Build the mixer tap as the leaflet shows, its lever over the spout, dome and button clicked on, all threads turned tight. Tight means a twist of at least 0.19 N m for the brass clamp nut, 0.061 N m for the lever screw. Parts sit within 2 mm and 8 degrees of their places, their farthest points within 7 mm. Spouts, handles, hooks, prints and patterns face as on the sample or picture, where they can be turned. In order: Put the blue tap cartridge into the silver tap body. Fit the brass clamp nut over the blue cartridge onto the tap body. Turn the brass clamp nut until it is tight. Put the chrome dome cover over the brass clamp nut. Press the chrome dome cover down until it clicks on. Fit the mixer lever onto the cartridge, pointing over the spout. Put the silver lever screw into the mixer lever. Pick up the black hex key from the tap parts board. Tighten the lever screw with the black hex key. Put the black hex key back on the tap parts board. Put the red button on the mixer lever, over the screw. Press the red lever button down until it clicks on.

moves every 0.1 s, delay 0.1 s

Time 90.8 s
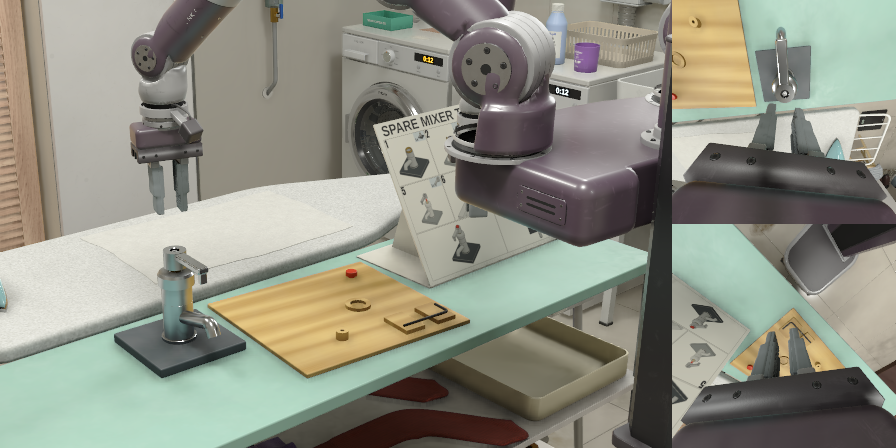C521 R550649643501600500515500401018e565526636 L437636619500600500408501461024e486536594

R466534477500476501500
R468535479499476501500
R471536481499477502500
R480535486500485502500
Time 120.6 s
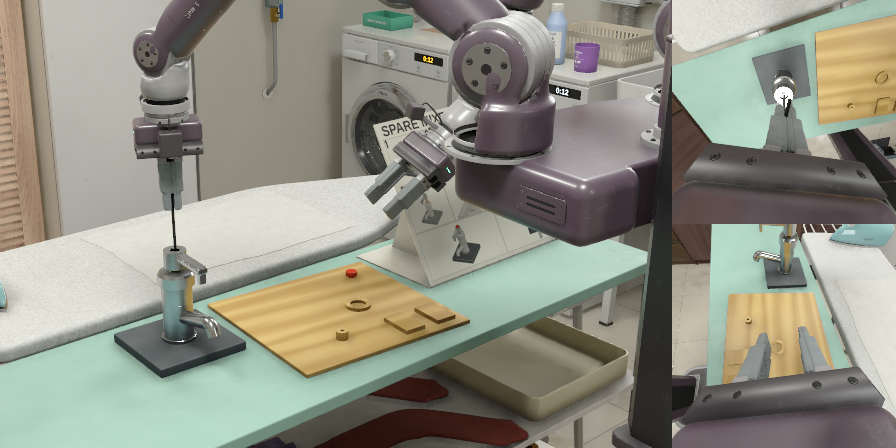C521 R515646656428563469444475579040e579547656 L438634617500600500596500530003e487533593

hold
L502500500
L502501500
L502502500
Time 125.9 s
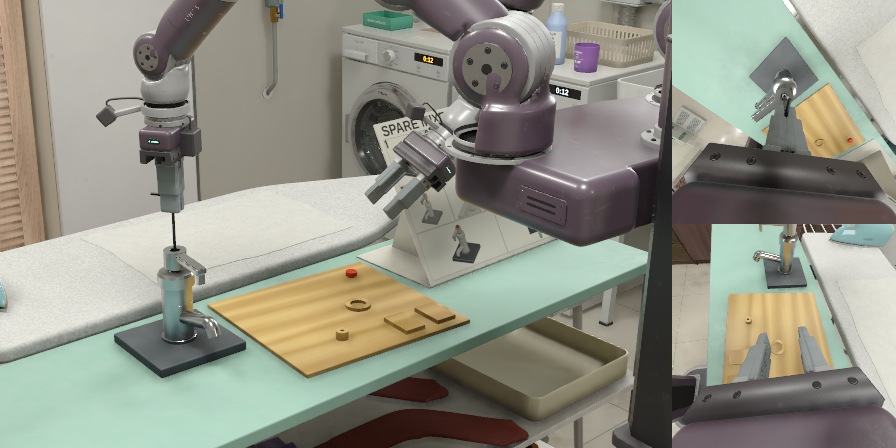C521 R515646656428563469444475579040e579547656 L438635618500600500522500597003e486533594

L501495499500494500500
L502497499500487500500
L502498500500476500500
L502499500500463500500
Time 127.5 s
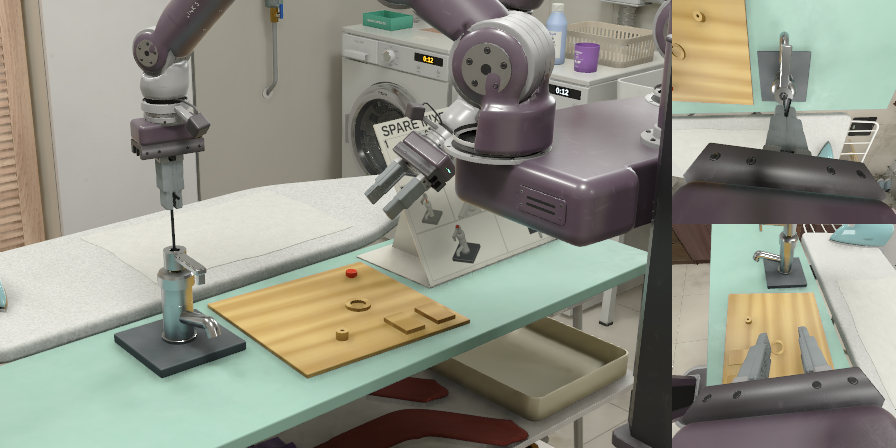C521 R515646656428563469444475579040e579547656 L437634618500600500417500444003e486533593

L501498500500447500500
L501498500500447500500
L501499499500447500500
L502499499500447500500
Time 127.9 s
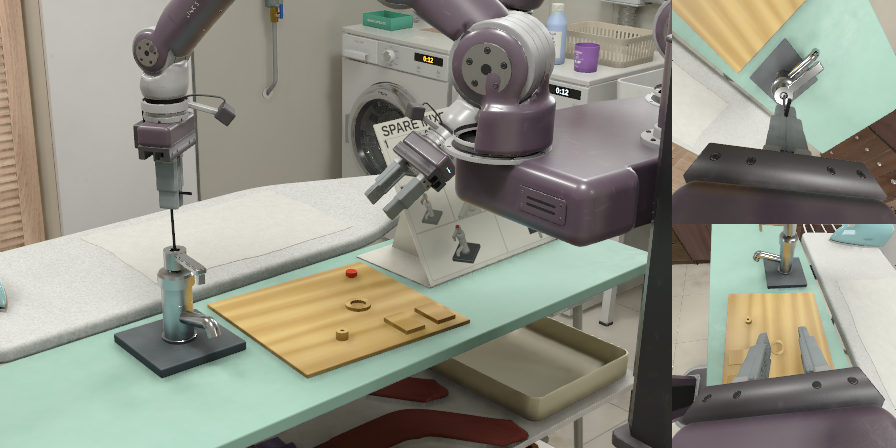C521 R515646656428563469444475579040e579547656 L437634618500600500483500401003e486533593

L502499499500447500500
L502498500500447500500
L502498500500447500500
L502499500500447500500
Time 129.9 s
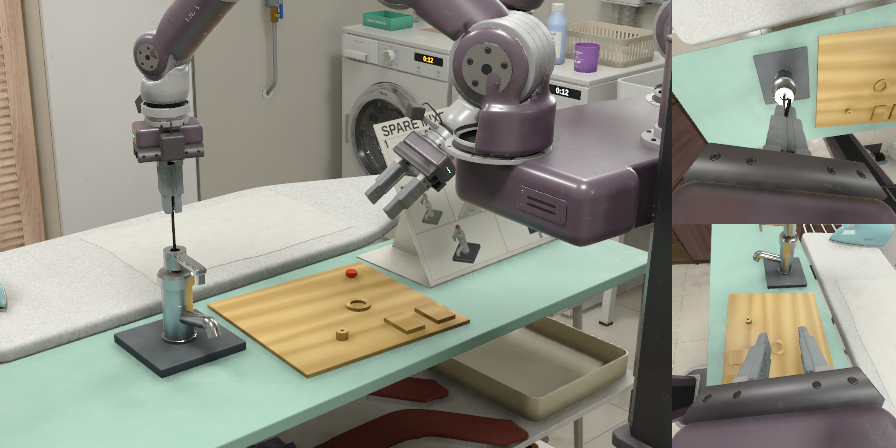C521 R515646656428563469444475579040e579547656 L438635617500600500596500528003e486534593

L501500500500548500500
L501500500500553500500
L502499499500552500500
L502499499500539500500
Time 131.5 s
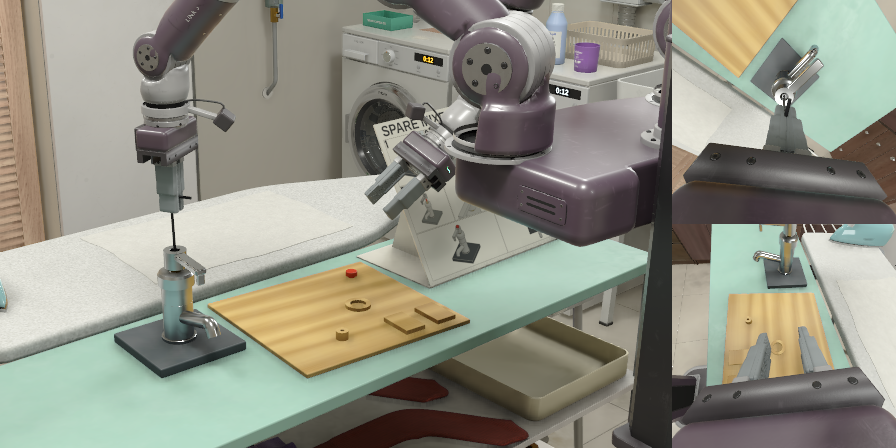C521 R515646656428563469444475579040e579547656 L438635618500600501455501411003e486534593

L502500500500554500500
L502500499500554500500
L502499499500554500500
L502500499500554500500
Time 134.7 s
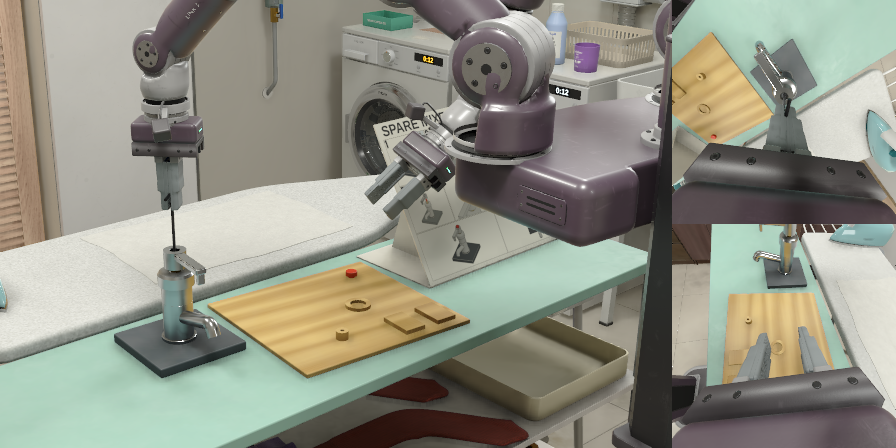C521 R515646656428563469444475579040e579547656 L438634618500600500400500501003e487533594

L502499500500447500500
L502498500500447500500
L502498499500447500500
L501499499500447500500
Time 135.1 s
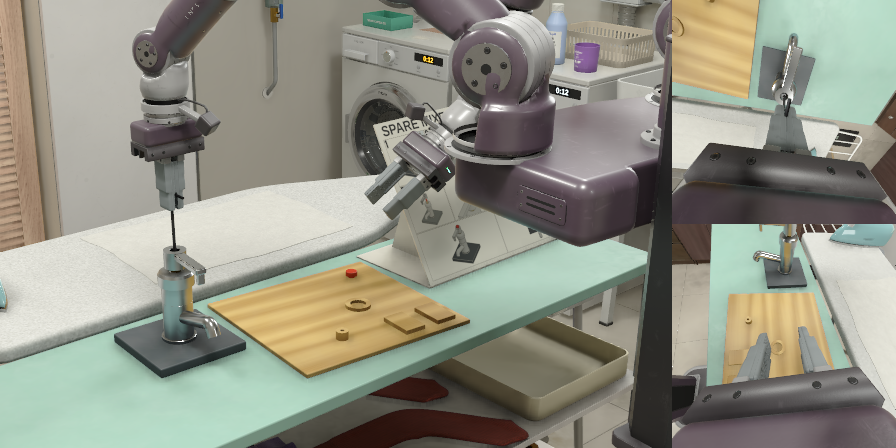C521 R515646656428563469444475579040e579547656 L438634618500600500438500422003e487533593

L501499500500447500500
L501498500500447500500
L502498499500447500500
L502499499500447500500
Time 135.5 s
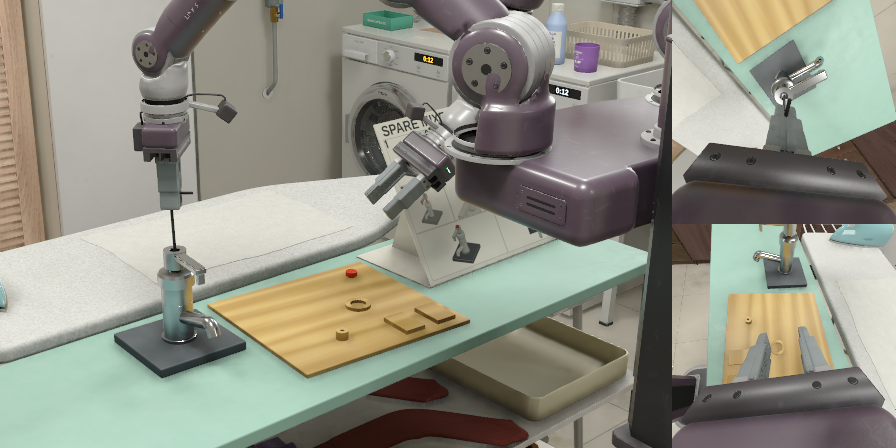C521 R515646656428563469444475579040e579547656 L437634618500600500503500400003e487533593

L502499499500447500500
L502499499500447500500
L502498500500447500500
L502498500500446500500
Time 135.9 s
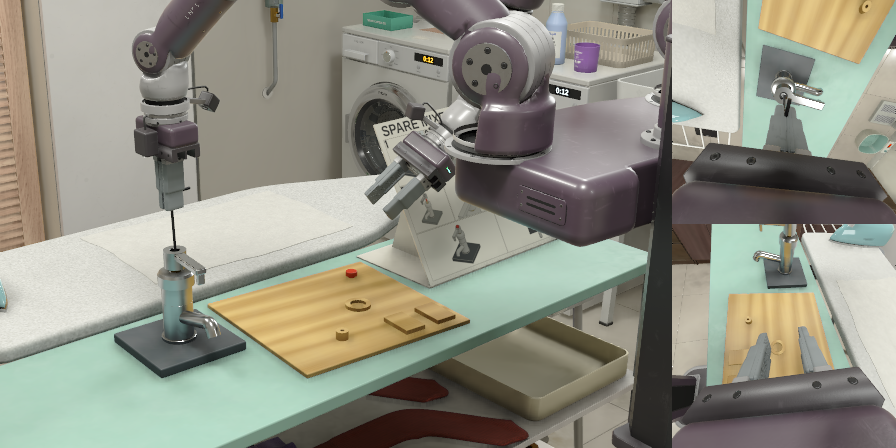C521 R515646656428563469444475579040e579547656 L438634617500600500574500432003e487533593

L502499500499447500500
L502499499499449500500
L502499500500458500500
L501500500500469501500
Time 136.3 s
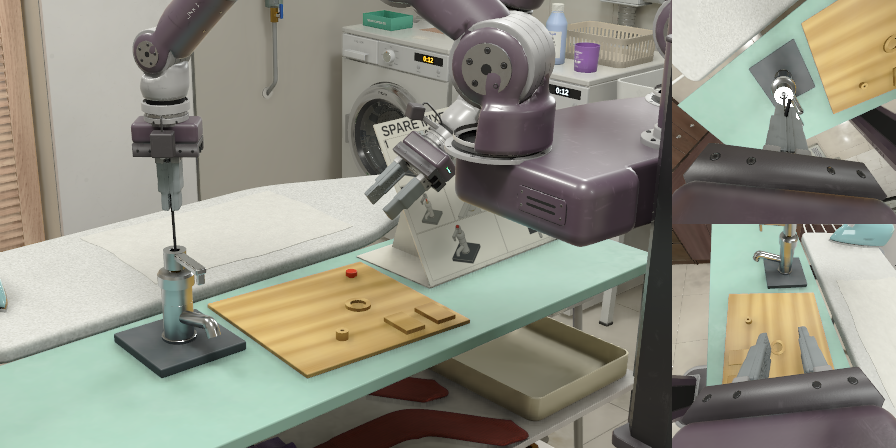C521 R515646656428563469444475579040e579547656 L438634617500600500600500505003e487533593

L501500499500483501500
L502500500500494500500
hold
L502500500
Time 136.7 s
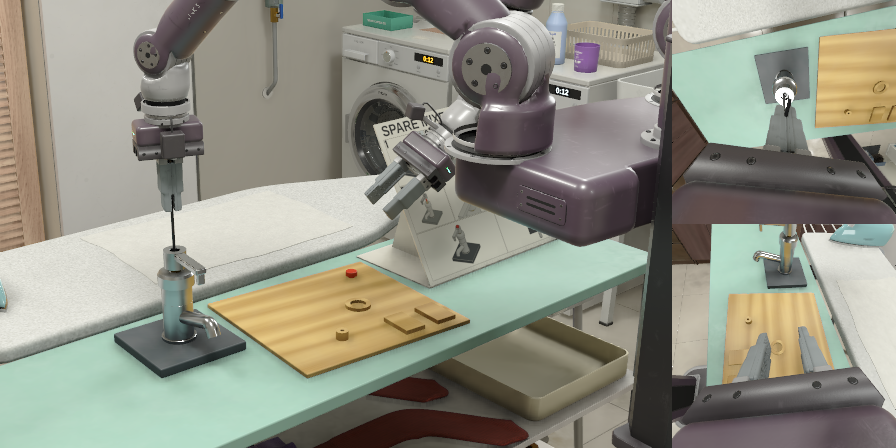C521 R515646656428563469444475579040e579547656 L438635617500600500594500535003e487534593

L502501499
L502502499
hold
hold
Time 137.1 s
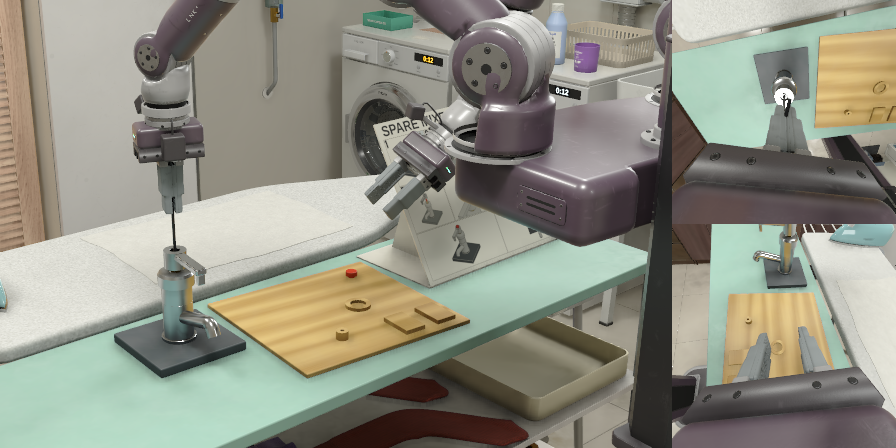C521 R515646656428563469444475579040e579547656 L438635617500600500594500534003e487534593

L502500500500512500500
L501500500500525500500
L501499499500537500500
L501499499500546500500
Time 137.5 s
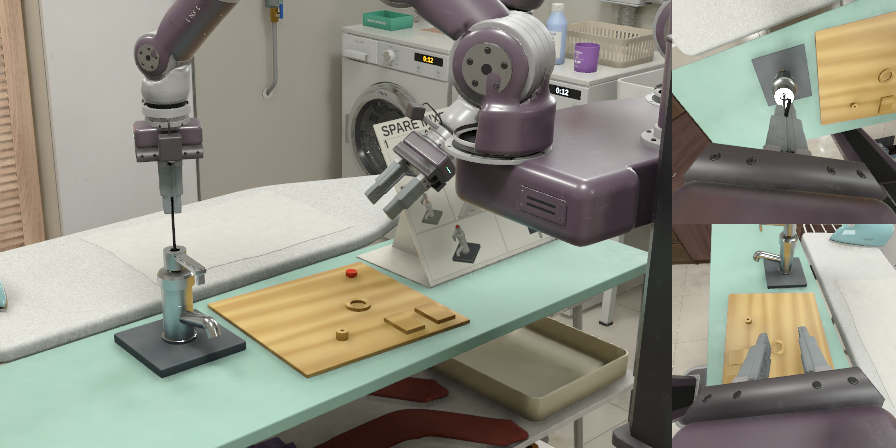C521 R515646656428563469444475579040e579547656 L438636618500600500600500510003e486534593

L502500500500551500500
L502500500500551500500
L502499500500551500500
L502499500500551500500
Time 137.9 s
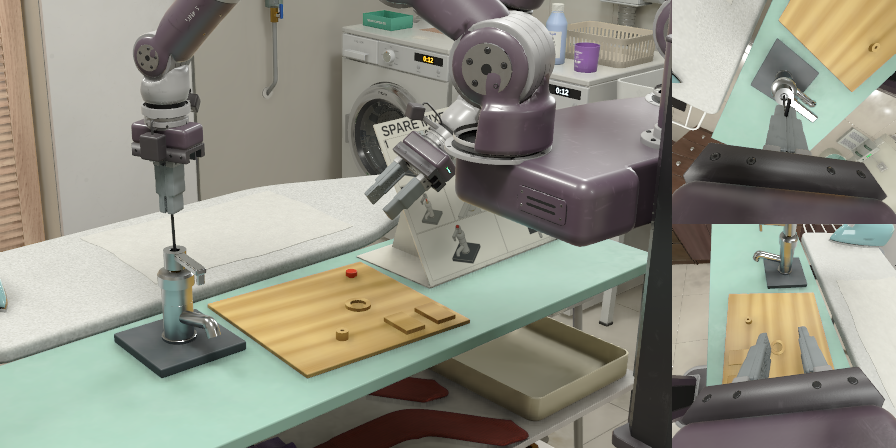C521 R515646656428563469444475579040e579547656 L438636618500600500579500439003e486534593

L501499500500551500500
L501499499500551500500
L502499499500551500500
L502500500500552500500
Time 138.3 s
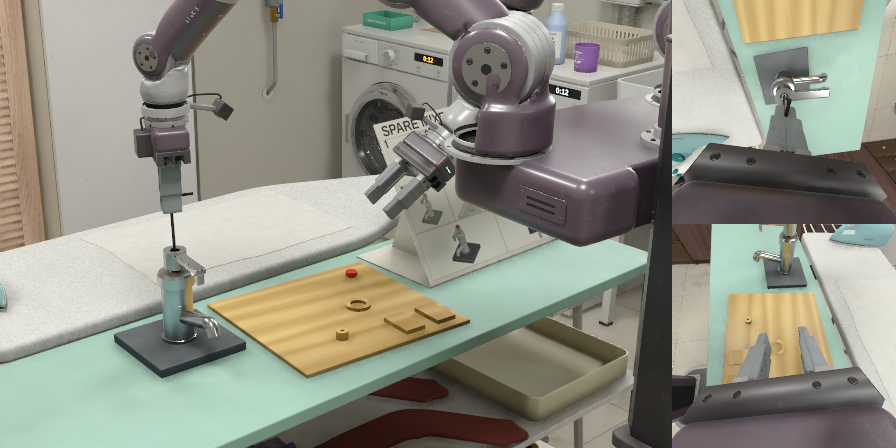C521 R515646656428563469444475579040e579547656 L437636618500600500523500403003e486534593

L502500500500551500500
L502499500500551500500
L502499499500552500500
L502499499500551500500
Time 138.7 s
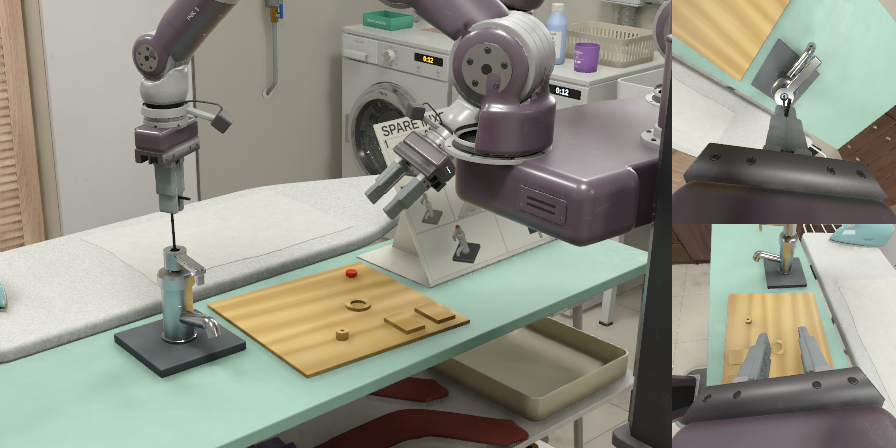C521 R515646656428563469444475579040e579547656 L437636618500600500440501420003e486534593

L502499500500551501500
L502500500500551501500
L502499499499551500500
L502499499499550500500
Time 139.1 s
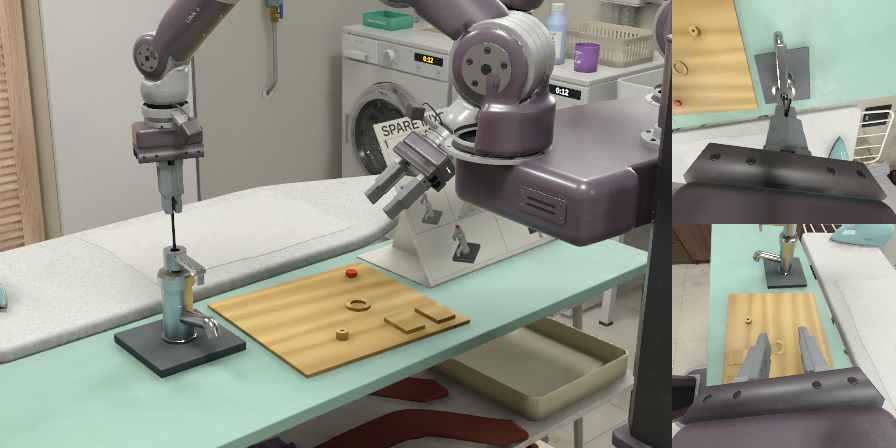C521 R515646656428563469444475579040e579547656 L438636618500600501403500475003e486534593

L502500499500542501500
L502500499500533501500
L502499499500528500500
L501499499500527500500
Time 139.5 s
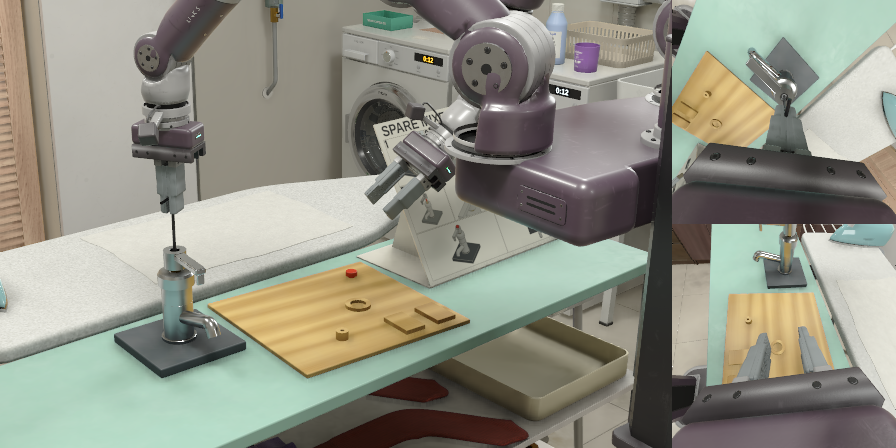C521 R515646656428563469444475579040e579547656 L438636618500600500407500537003e487534593

L501500499500527500500
L502500500500528500500
L502500500499528501500
L502500499500526501500
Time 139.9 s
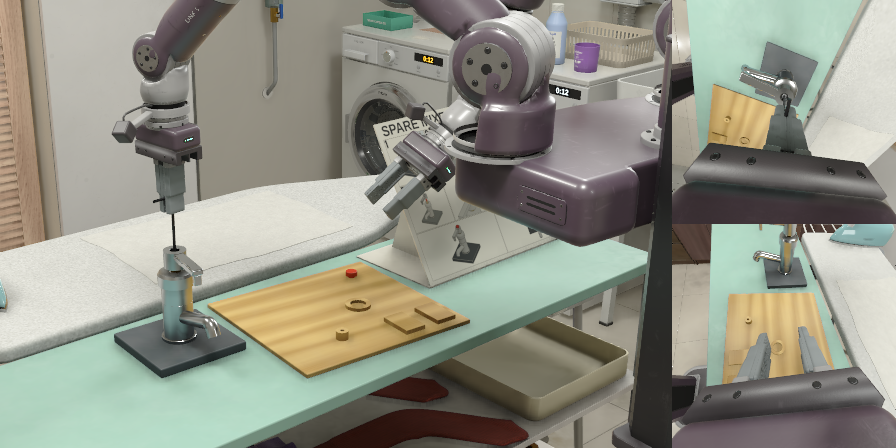C521 R515646656428563469444475579040e579547656 L438636618501600500430500572003e486534593

L502499499500516500500
hold
hold
L502499499500491500500
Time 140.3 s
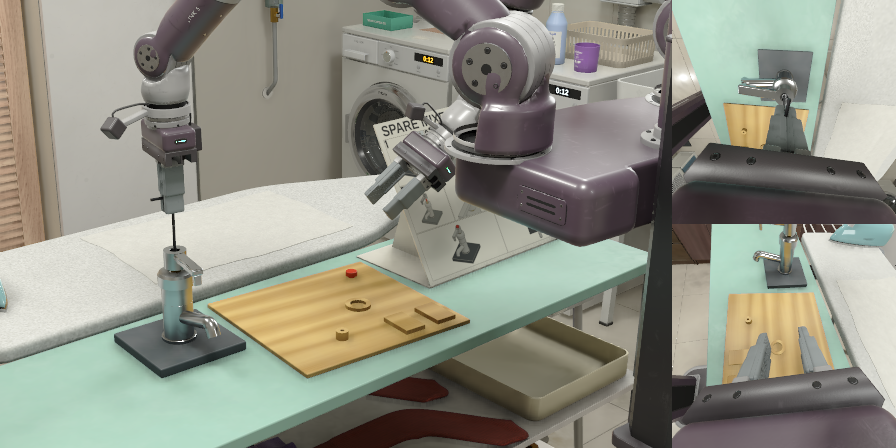C521 R515646656428563469444475579040e579547656 L438636618500600500450500586004e487534593

L502499500500482500500
L501499500500480500500
L501499500499482500500
L501499500500489500500
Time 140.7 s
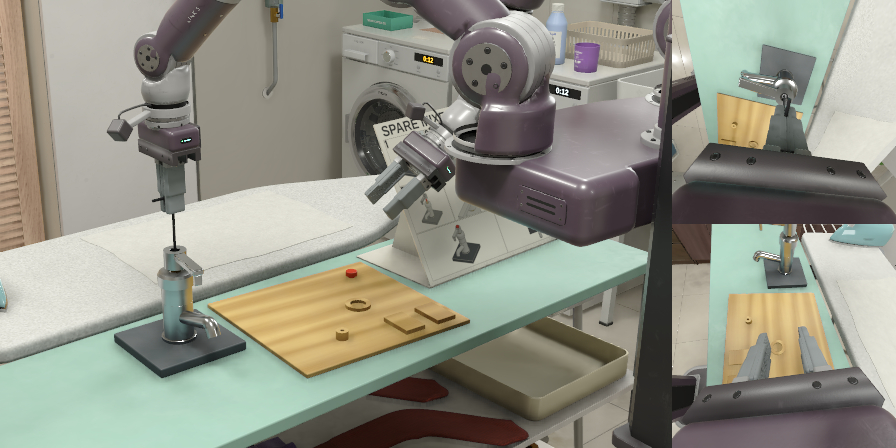C521 R515646656428563469444475579040e579547656 L438636618500600500433500574003e487534593

hold
L502499499
hold
R502499500500500500486 L502499500500501500500
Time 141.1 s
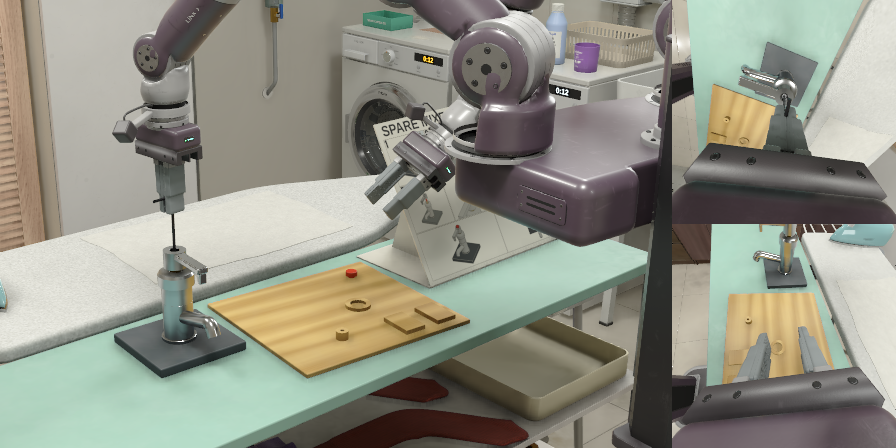C521 R515646656428563469444475579040e579547656 L438636618500600500426500567003e486534593

L502497500499504500500
L502496500500507500500
L501495500500505500500
L502493499
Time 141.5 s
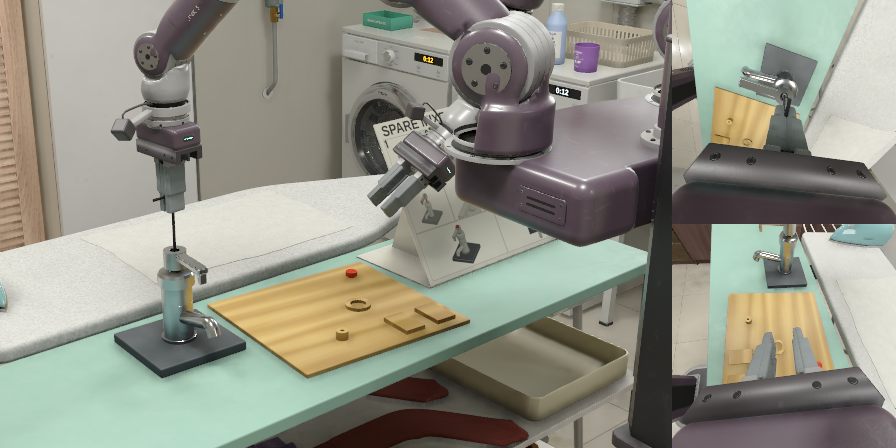C521 R515646656428563469444475579026e579547656 L438635618500600500430500571003e487534594

L503486500
L506481501501499500500
L514484504503494498500
L524492508505488495500
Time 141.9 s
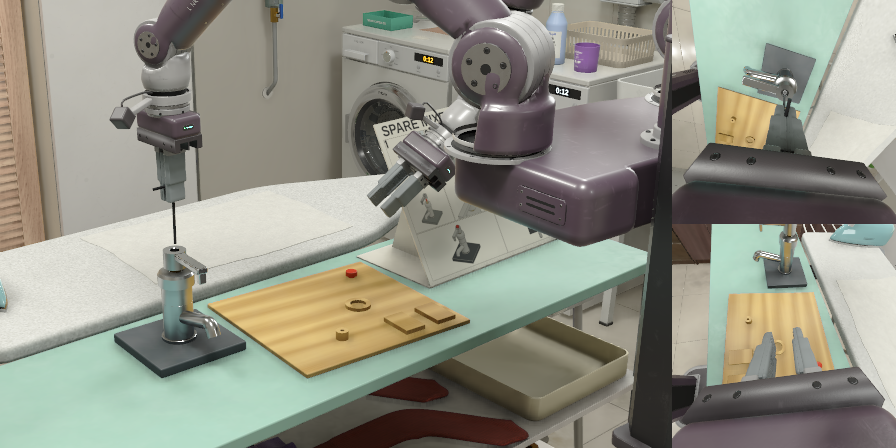C521 R515646656428563469444475579026e579547656 L438630618500600500431500572003e488530593

L536499513507481492500
L545504517509475489500
L551506519510472486500
L552506519509471484500
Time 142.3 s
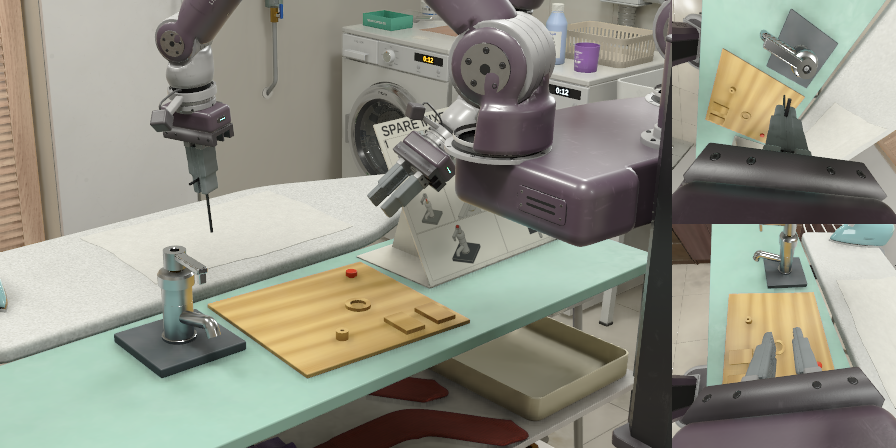C521 R515646656428563469444475579026e579547656 L453629623509599512414502551003e493525592

L552506519508472483500
L551506519508472482500
L551505519507472480500
L552505519506473478500
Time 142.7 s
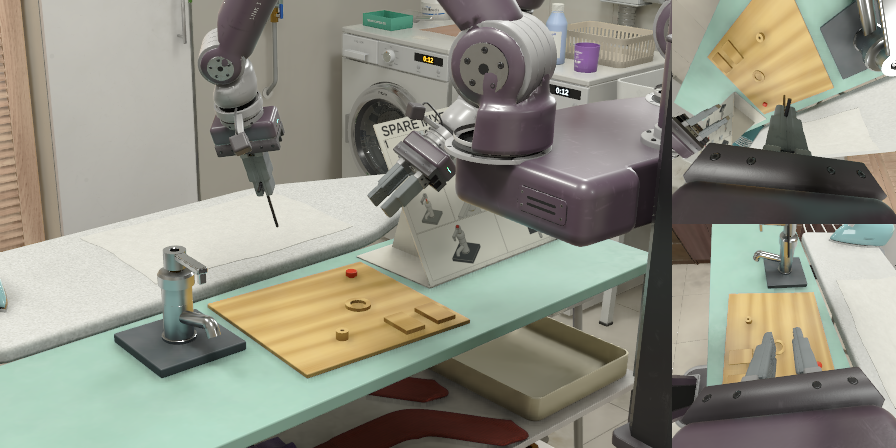C521 R515646656428563469444475579026e579547656 L474633632523593530403520512003e497523593

L551505518505475477500
L550505518504476477500
L544505518502481480500
L536504517502486485500
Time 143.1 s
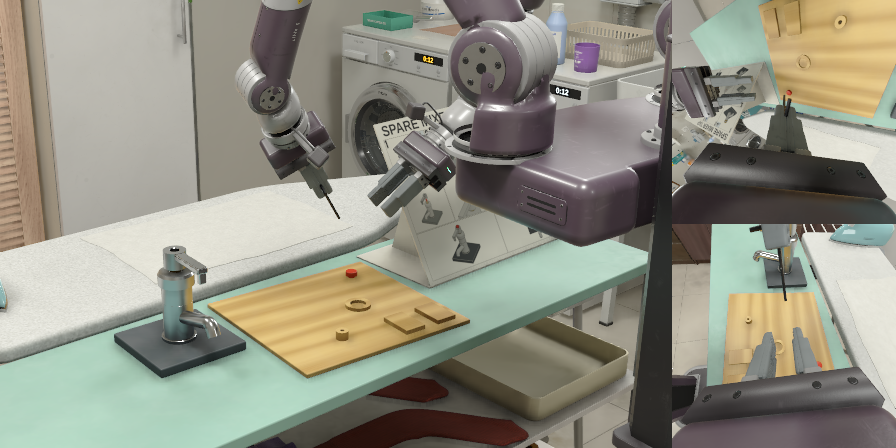C521 R515646656428563469444475579026e579547656 L496635640536580547417551478003e500526596

L529504515501493491500
L522504513501498497500
L515503509
L509501505
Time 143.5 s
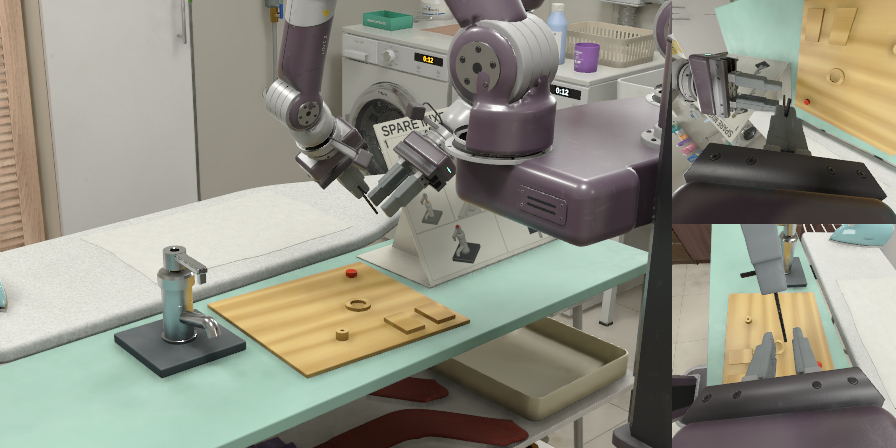C521 R515646656428563469444475579026e579547656 L509638647541574553428562468003e504530601

L505500503
L503499501
L502499500
hold
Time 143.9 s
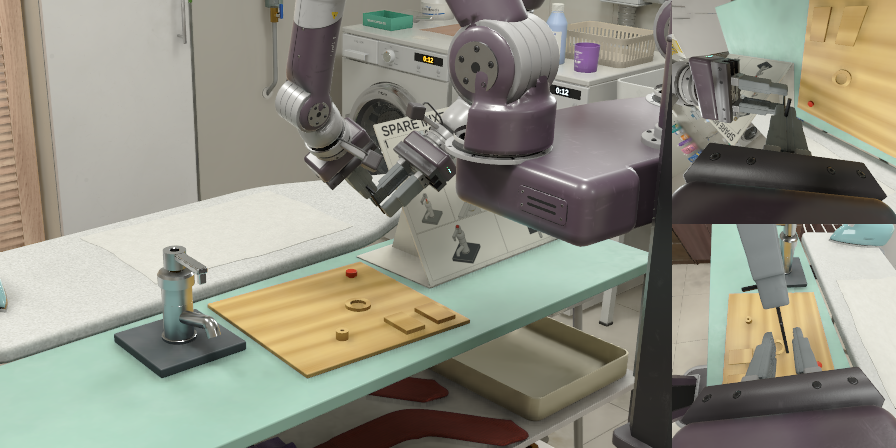C521 R515646656428563469444475579026e579547656 L511638649541574554428562468003e505530602

hold
R501499499500500500474
hold
hold
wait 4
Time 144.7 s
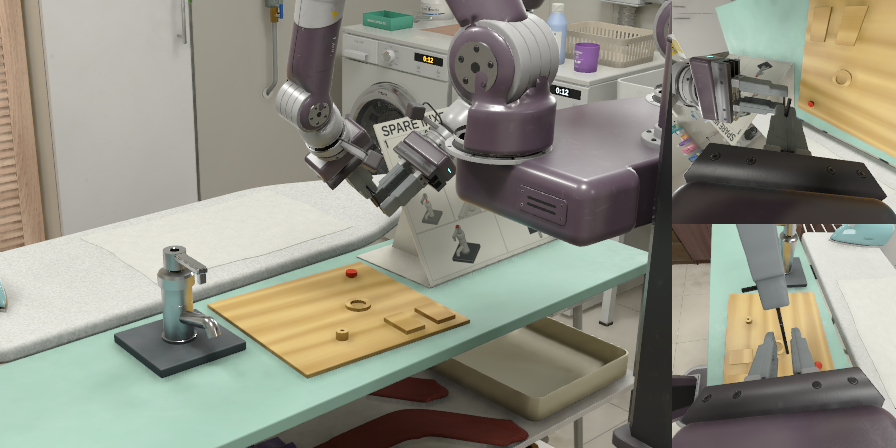C521 R515646656428563469444475579007e579547656 L511638649541574554428562469004e505530602

hold
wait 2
L501499500500500500531
hold
hold
